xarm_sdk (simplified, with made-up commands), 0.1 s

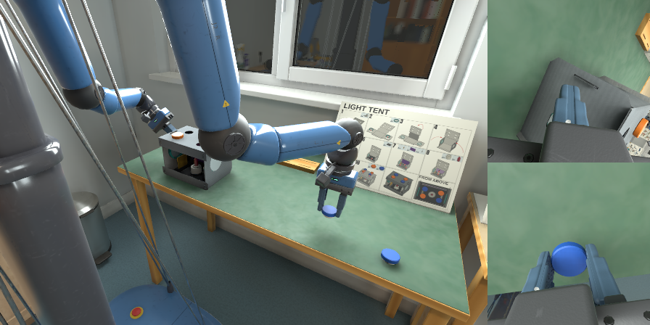R 400 -413 71, -1 1 -100, 2 -100 -1, 40. L 486 250 99, 25 -66 -71, 25 -66 71, 0. Base. Camera -240 -523 528, 75 47 -47, 53 -84 2
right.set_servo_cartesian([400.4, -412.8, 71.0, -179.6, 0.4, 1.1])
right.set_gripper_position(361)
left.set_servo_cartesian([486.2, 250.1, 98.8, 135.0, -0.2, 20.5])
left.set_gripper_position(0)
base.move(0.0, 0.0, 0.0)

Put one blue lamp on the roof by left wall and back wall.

right.set_servo_cartesian([424.6, -368.8, 87.7, -178.6, 1.0, 2.1])
right.set_gripper_position(12)
left.set_servo_cartesian([486.4, 250.2, 98.7, 134.9, -0.2, 20.5])
